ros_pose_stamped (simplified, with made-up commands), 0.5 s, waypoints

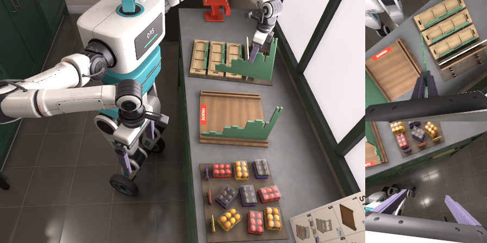R 320 -391 1094, 0 0 -100, 0 -100 0, 128. L 502 306 1034, -8 4 -100, 2 100 4, 8. Base. Camera 606 -736 1816, -24 57 -79, 90 43 4
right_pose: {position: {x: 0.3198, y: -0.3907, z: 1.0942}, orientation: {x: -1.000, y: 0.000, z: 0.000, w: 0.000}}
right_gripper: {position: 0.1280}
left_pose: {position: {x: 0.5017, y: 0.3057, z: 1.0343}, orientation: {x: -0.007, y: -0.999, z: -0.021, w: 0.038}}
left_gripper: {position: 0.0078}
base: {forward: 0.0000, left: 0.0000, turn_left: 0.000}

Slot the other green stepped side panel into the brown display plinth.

right_pose: {position: {x: 0.3198, y: -0.3908, z: 1.0940}, orientation: {x: -1.000, y: 0.000, z: 0.000, w: 0.000}}
left_pose: {position: {x: 0.4767, y: 0.2335, z: 1.0063}, orientation: {x: 0.191, y: -0.982, z: 0.002, w: 0.012}}
left_gripper: {position: 0.0000}
